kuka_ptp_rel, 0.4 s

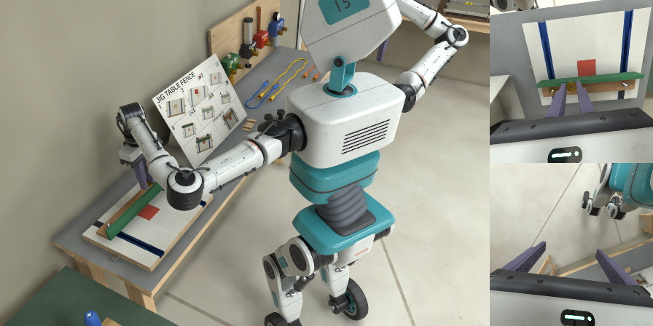R joints 156 67 -115 111 126 -115 46, 310 -340 292, -1 0 -100, 0 100 0, 128. L joints 90 108 -78 104 94 -101 33, 269 574 100, 1 -1 -100, -59 81 -1, 25. Torso joints 329. Base. Camera -721 755 965, 68 -37 -63, -48 -88 0

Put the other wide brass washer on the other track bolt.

L: PTP_REL {A1 -2.12, A2 2.02, A3 1.09, A4 -15.74, A5 -2.89, A6 0.33, A7 -19.45}
L: GRIP(0.0)
